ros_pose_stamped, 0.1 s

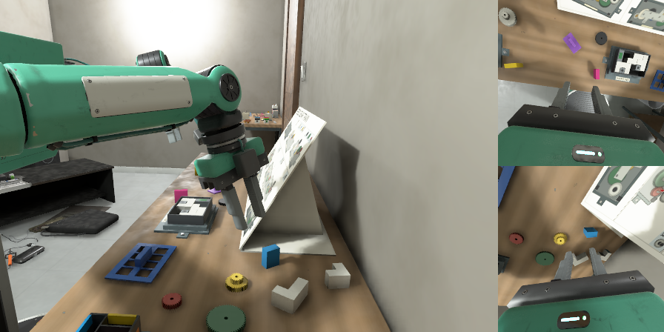R 675 -212 913, 30 2 -95, 66 72 22, 34. L 435 185 973, 27 -4 -96, 0 -100 4, 43. Base. Camera 696 -688 1124, -5 97 -25, 100 6 2
right_pose: {position: {x: 0.6750, y: -0.2117, z: 0.9130}, orientation: {x: 0.369, y: 0.917, z: 0.067, w: 0.137}}
right_gripper: {position: 0.0336}
left_pose: {position: {x: 0.4351, y: 0.1850, z: 0.9731}, orientation: {x: 0.990, y: 0.003, z: 0.136, w: 0.020}}
left_gripper: {position: 0.0434}
base: {forward: 0.0000, left: 0.0000, turn_left: 0.000}

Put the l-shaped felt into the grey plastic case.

right_pose: {position: {x: 0.7040, y: -0.2546, z: 0.8983}, orientation: {x: 0.300, y: 0.951, z: 0.023, w: 0.076}}
left_pose: {position: {x: 0.4353, y: 0.1853, z: 0.9730}, orientation: {x: 0.991, y: 0.003, z: 0.136, w: 0.021}}
